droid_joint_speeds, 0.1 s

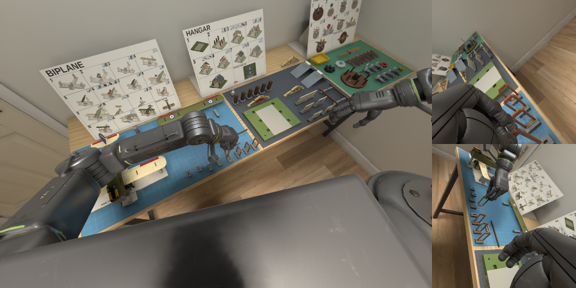R joints 72 114 -81 113 129 -66 -72, 301 -450 1045, -1 0 -100, 50 87 0, 50, tips 13 8 104, 20 70 105, 5 70 105, -8 34 55, -18 33 50. L joints 51 17 -78 113 45 -67 14, 357 -113 919, 1 -1 -100, -27 96 -1, 0, tips 13 -33 104, 20 -45 106, 5 -46 105, -9 -36 47, -18 -35 43. Torso joints 773. Base. Head -12 62. Camera 115 -17 1424, 46 -10 -88, -22 -98 0

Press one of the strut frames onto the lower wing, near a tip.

[0.00, 0.00, 0.00, 0.00, 0.00, 0.00, 0.00, 0.38, 0.000, 0.000, 0.000, 0.000, 0.000, 0.000, 0.000, 0.000, 0.000, 0.000, 0.000, 0.000, 0.000, 0.000, 0.000, 0.04, 0.75, 0.24, 0.61, 0.25, 0.00, -0.09, 1.00, 0.000, 0.000, 0.000, 0.000, 0.000, 0.000, 0.000, 0.000, 0.000, 0.000, 0.000, 0.000, 0.000, 0.000, 0.000, 0.000, 0.000, 0.000, 0.00, 0.00, 0.00]
